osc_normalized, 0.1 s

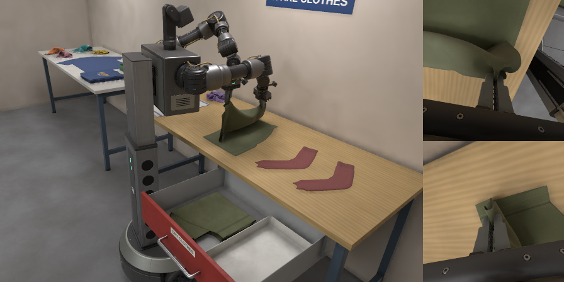R 672 52 302, 30 27 -92, 21 -95 -22, 5. L 340 -80 414, -5 9 -99, -98 -22 3, 4. Base. Camera -493 -1484 968, 42 79 -44, 89 -45 4

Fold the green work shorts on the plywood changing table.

[0.008, -0.026, -0.022, 0.000, 0.000, 0.000, 1.00, 0.009, -0.056, -0.065, -0.037, -0.016, 0.000, 1.00, 0.000, 0.000, 0.000]
